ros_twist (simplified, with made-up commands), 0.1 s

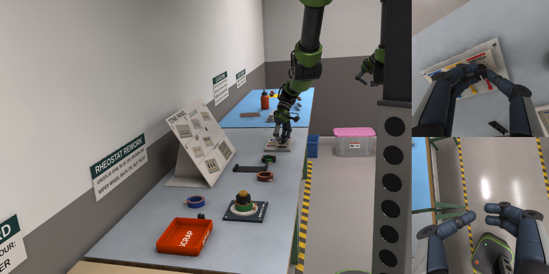R 339 -558 230, 31 -40 -86, -85 -52 -7, 13, tips 0 -16 130, 12 14 131, -12 14 130. L 476 -48 45, 7 -2 -100, -10 99 -3, 9, tips 0 16 144, 12 -12 144, -12 -8 145. Base. Camera -645 1242 572, 77 -58 -28, -62 -78 -9

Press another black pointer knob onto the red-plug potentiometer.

right_twist: {linear: {x: 0.000, y: 0.000, z: 0.000}, angular: {x: 0.00, y: 0.00, z: 0.00}}
right_gripper: {position: 0.013}
right_thumb: {thumb_x: 0.000, thumb_y: 0.000, thumb_z: 0.000}
right_index: {index_x: 0.000, index_y: 0.000, index_z: 0.000}
right_middle: {middle_x: 0.000, middle_y: 0.000, middle_z: 0.000}
left_twist: {linear: {x: 0.014, y: -0.013, z: 0.067}, angular: {x: 0.00, y: 0.00, z: 0.00}}
left_gripper: {position: 0.000}
left_thumb: {thumb_x: 0.000, thumb_y: 0.000, thumb_z: 0.000}
left_index: {index_x: 0.000, index_y: 0.000, index_z: 0.000}
left_middle: {middle_x: 0.000, middle_y: 0.000, middle_z: 0.000}
cmd_vel: {linear: {x: 0.000, y: 0.000}, angular: {z: 0.00}}
